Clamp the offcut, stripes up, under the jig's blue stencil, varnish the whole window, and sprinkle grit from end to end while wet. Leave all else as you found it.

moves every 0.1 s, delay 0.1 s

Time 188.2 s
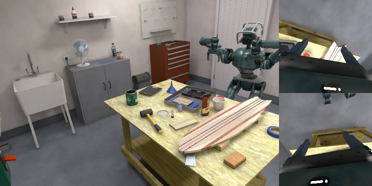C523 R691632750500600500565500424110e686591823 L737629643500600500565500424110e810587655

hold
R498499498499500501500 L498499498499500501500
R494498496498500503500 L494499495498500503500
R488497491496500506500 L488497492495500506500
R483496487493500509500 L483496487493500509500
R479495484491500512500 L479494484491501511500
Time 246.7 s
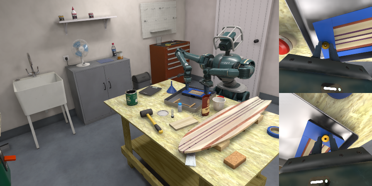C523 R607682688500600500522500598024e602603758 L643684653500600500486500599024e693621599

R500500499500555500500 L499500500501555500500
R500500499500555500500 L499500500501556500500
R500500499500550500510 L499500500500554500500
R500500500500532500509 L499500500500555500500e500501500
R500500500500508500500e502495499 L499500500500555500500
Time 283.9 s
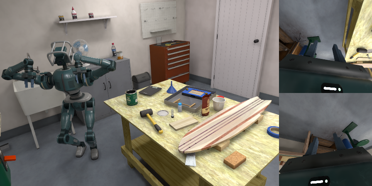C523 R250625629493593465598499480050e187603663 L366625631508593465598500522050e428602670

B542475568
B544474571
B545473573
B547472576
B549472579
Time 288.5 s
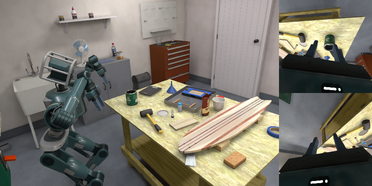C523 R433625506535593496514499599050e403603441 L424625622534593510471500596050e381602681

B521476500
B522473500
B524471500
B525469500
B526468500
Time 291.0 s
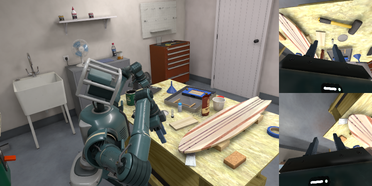C523 R519626420535594496514499599050e489603355 L510625536534593510471500596050e466602595

B519477500
B517480500
B515482500
B512485500
B510488500
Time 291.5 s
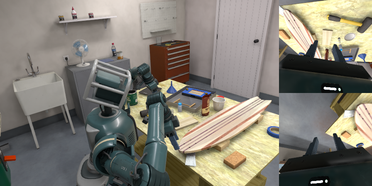C523 R530625409535594496514499599050e500603343 L521625525534593510471500596050e478602584

B508491500
B506493500
B503496500
hold
hold
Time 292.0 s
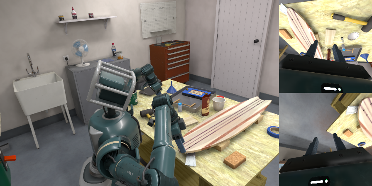C523 R535626405535594496514499599050e505603339 L525625520534593510471500596050e482602580

hold
hold
R502505503503503500523 L503503505499498501500
R504510508508507501500 L508506512498495501500
R507517514513513502500 L514511521497492502500
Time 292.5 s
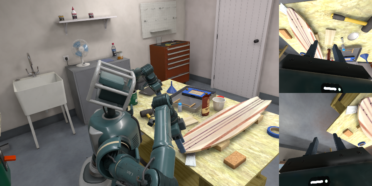C523 R535626406535594497516498599051e505603339 L525626521534594510470500595050e482603580

R509523519517518503500 L518515529496489503500
R511527523521520503500 L523519536495486504500
R512529525523522503500 L526521541495484504500
R512530525523523505500 L527522542495483504500
R512530525524523506500e500515495 L527523543494482504500
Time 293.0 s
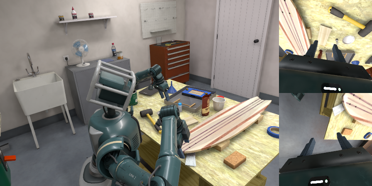C523 R540639416531593517548469582073e507610337 L535635539526596509449506586050e478614585

R512529525523522507500 L527522542495483504500
R512529525523521509500 L527522542495483504500
R513530525524521511500 L528522543496482504500e503504500
R513528524523520512500 L528522542496483504500e506500498
R512528524523520513500 L528521541497483504500
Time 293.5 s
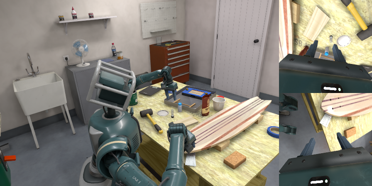C523 R546656431529585544581454536073e509619336 L549648563515599506423508563050e477620587

R512529525523519514500 L529522542497482504500
R513529525523518516500 L529522542497482504500
R513528524523518516500 L528521541497483504500
R512526523521516516500e511517506 L526519537498484504500
R510522520519514515500e510516506 L522516530498487503500
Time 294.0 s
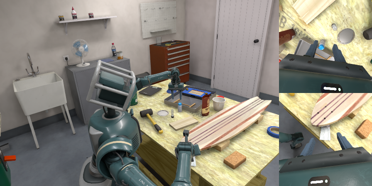C523 R553671445526569568596477487073e513629337 L563660587505600502406504534050e487620584

R508517515514511511500e509514505 L517511522499491502500
R505511509509507507500 L512507514500494501500
R503505504505503503500 L506503506500497500500
R501502501 L502501501500499500500
hold
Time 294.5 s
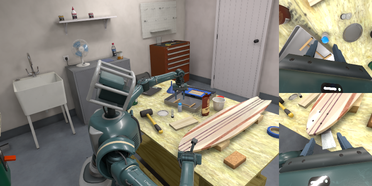C523 R557679452526558578595500468073e517636340 L570666599500600500402500519050e499621578

hold
hold
hold
R501504503502500499495 L501507501
R502508505504499498500 L501515501500499500500
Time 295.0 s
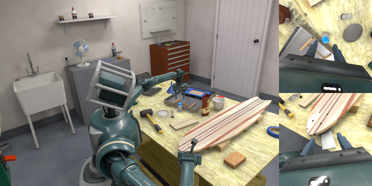C523 R557680452526556578595500468068e517636340 L570667599500600500402500518050e499621578

R503512507506498498500 L501523502500498500500
R504514509506498498500 L501525502500498500500
R503514509505499498500 L500523501
R502513507504500499500 L500520500
R502511506502500499500 L500517500
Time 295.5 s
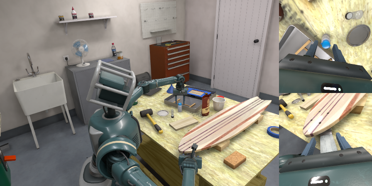C523 R558686456526548584596500471068e519642342 L570678600500600500401500516050e499625578

R502509505 L501514500
R501505503 L500508500
L500502500
L500500500
hold
hold
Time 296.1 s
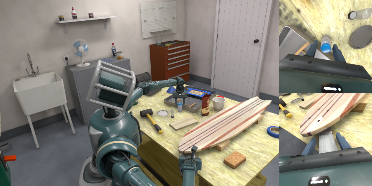C523 R559690458526547584596499471068e520645344 L571683600500600500401500516050e499628579

R500502500
R501504500
R501505501
R500505501
R499505501
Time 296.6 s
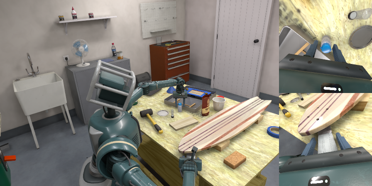C523 R559691458526547584596500471068e520646344 L571683600500600500401500516050e499628579

R500500500
R500500500
hold
hold
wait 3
R500499502500499501500
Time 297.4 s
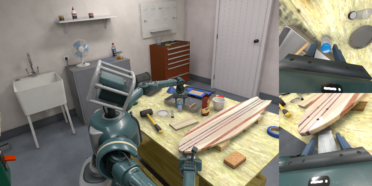C523 R559691458526547584596500471068e520646344 L571683600500600500401500516050e499628579

R500498504
R501499505
R502500505
R502500504
R502500504
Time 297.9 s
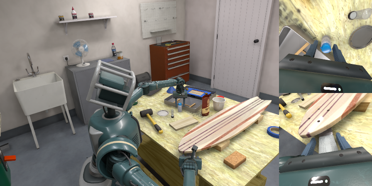C523 R559691460525547585596500472068e522646345 L571683600500600500401500516050e499628579

R501500505
R501500505
R502500505
R502500505
hold
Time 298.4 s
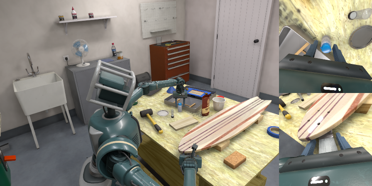C523 R560691463525547584596500471068e524648348 L571683600500600500401500516050e499628579

hold
hold
R500500500500500500475 L500500500500500500477
hold
hold
hold
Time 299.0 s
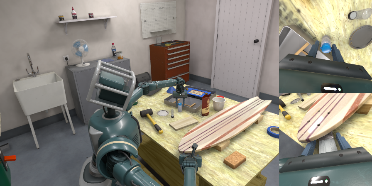C523 R560691464525547584596500471068e524648348 L571683600500600500401500516037e499628579

hold
hold
L500500500500500500493
L500500500500500500504
hold
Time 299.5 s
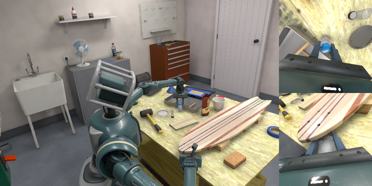C523 R560691464525547585596500471049e524648348 L571683600500600500401500516032e499628579

R500500500500500500492
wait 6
R505500495500498500500 L500492500
R510500489500497500500e502481498 L499484500
R512501486500497500500 L499480499
R511501486500496499500 L499478499
R509501486500495499500 L499477499
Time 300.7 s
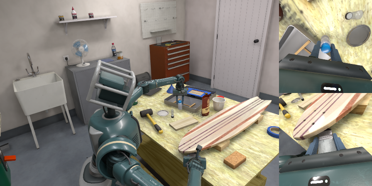C523 R564690460521547586597501476049e524643347 L570676599500600500401500516032e498626579

R507501483499491500500 L499473499
R505502480499487500500 L499470497
R504502478500486500500 L500471492498500500500
R504502477500486500500 L500473484495499500500
R505502479500486499500 L502478467491497501500
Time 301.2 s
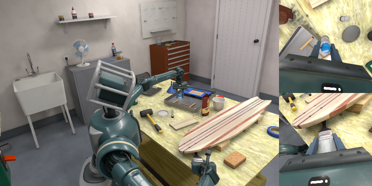C523 R568690449503547588600501496049e519653344 L570661597500600498401501516032e499620577

R506502480499486499500 L503483452487497501500
R509502482499486500500 L504487443484496500500
R511503483499486500500e515499514 L504489439483496500500
R513503484499486499500 L505489438482496501500
R513503484499486499500 L505489438481496501500
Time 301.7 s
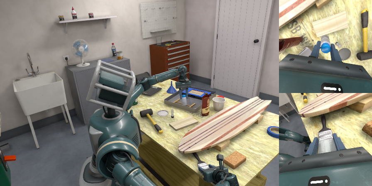C523 R573690439479546586597500523049e522655348 L573652568502596472400505508032e500619576

R513503484499486500500 L505489438482496501500e505501497
R513503483498486500500 L505488437482496502500
R511503484498487499500 L505487437482496502500
R510503486499488499500e518493525 L505488438481496502500
R508503490499491500500 L505487438481496502500
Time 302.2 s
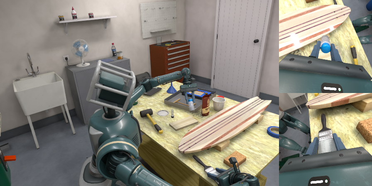C523 R579690430458546579588500547049e532655361 L577645534504581442400504499032e503620575

R506503493498494500500 L505488440482496502500
L505488444484497502500
R501503499499499499500 L505489452486497502500
L503492465489498501500e506502495
L502496479493499501500
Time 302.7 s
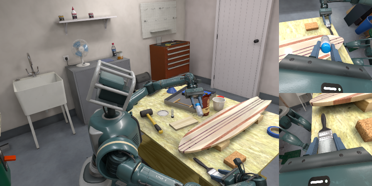C523 R581690428452546575584499554049e536653368 L581639505506561421400500492032e509625571

R500503500 L501498491
L501500497499499500500
hold
hold
L500500501
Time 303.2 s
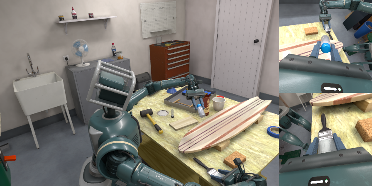C523 R581690428452546575584499554049e536653368 L581638501507557418400500491032e509625570

hold
R500503500498500500517 L500500500
L499500497
R500500501 L499500494
L498500490
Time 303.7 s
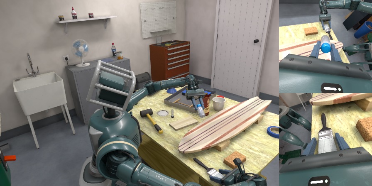C523 R581690428452546575584500554066e536653368 L581638500507557418400500491032e509625570

R500500500 L496500486
R500493499 L495500480
R501484499 L494500477
R502476498 L493500473
R503470497500501500489 L493500469
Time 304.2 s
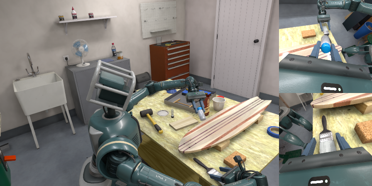C523 R582685428452547574584500554066e536651367 L579638490507557418400500491032e511624569

R502468500501502500500 L492501468
R500467505501503500500 L492501469
R497464515501508500500 L493500471
R495460526502514500500 L494500474
R493457533503517500500e486486477 L494500479e505494492
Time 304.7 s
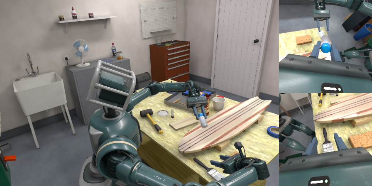C523 R581664434463546581591499542055e533644359 L576638471507557418400500491032e516623563

R493455538505519501500e487485480 L496500484500500499500
R492457538506519502500 L497499488
R493461534506517502500 L498500492
R495471524505513501500 L499500496
R497480516504508501500
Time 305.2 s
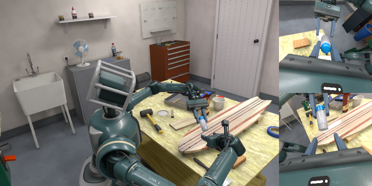C523 R576644451487538592599500514055e529638352 L574638466508557418400501491032e517621561

R499490508502504500500
hold
hold
hold
hold
R498498507501500500495
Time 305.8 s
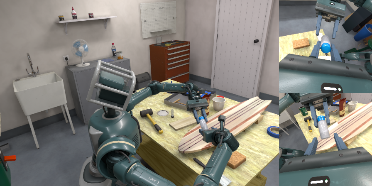C523 R575640454492536593600500509055e528636351 L574638465508557418400501491032e517621561

R496496514502500501500
R496498517
R498501517
R499503516
R499504513
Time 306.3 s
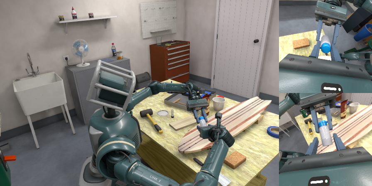C523 R574640462492534594600501509050e531636355 L574638465508557418400501491032e517621561

R499503507
hold
hold
hold
R500500500500500500474
hold
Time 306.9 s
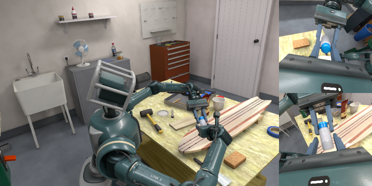C523 R573641464492534594600500509049e531637356 L574638465508557418400501491032e517621561

hold
L501500500500500500500
hold
hold
hold
